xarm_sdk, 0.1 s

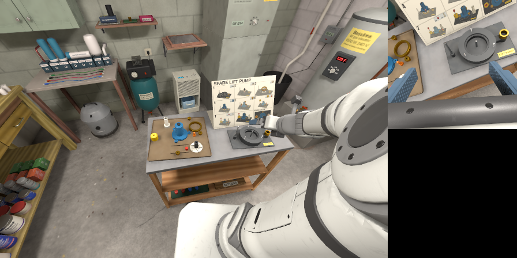R 443 -127 290, 68 11 -73, -4 -98 -19, 108. Base. Camera 2 155 730, 67 4 -74, 6 -100 0
arm.set_servo_cartesian([443.0, -127.3, 290.2, -165.1, -41.3, -12.5])
arm.set_gripper_position(838)
base.move(0.0, 0.0, 0.0)

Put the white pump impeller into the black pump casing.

arm.set_servo_cartesian([447.9, -78.8, 271.4, -167.7, -38.6, -2.8])
arm.set_gripper_position(528)
base.move(-0.5, 0.0, 0.0)
